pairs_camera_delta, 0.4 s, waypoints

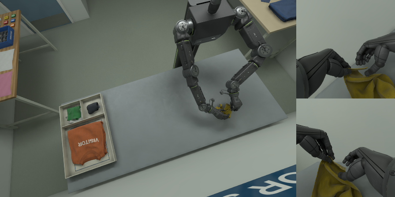R 628 115 1072, 90 -4 43, 32 73 -61, 28, tips 12 19 105, 18 60 106, 3 60 105, -11 60 102, -23 62 92. L 659 87 1043, 17 66 73, -23 -70 68, 0, tips 13 -33 105, 18 -42 105, 2 -42 106, -11 -38 102, -23 -40 91. Base. Camera 1187, -7 -35 -93

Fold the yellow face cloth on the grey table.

R: position x=+0 y=+0 z=+0 grip=-17 thumb thumb_x=+0 thumb_y=+10 thumb_z=+0 index index_x=+0 index_y=-10 index_z=+0 middle middle_x=+0 middle_y=-8 middle_z=+0 ring ring_x=+0 ring_y=-8 ring_z=+0 little little_x=+0 little_y=-8 little_z=+0 | L: position x=+0 y=+0 z=+0 thumb thumb_x=+1 thumb_y=-16 thumb_z=-6 index index_x=-1 index_y=+9 index_z=-4 middle middle_x=+1 middle_y=+5 middle_z=-3 ring ring_x=+0 ring_y=+0 ring_z=+0 little little_x=+0 little_y=+0 little_z=+0 | base forward=+0 left=+0 turn_left=+0.0
